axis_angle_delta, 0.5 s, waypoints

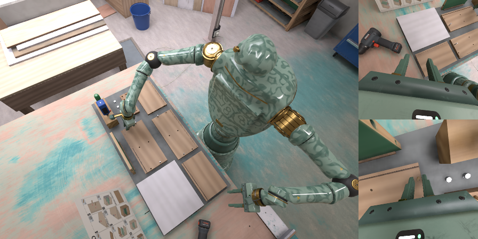R 578 -363 55, 26 -2 -97, -8 -100 0, 20. L 407 324 246, 49 -41 -77, -64 -77 1, 45. Base. Camera 665 216 1183, -30 -33 -89, -78 62 4

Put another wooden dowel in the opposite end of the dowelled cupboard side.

right position: -4.1 -4.7 3.9; rotation: 0.18 0.97 0.13 0.1
left position: 0.0 0.0 0.0
base: 0.0 0.0 -0.1
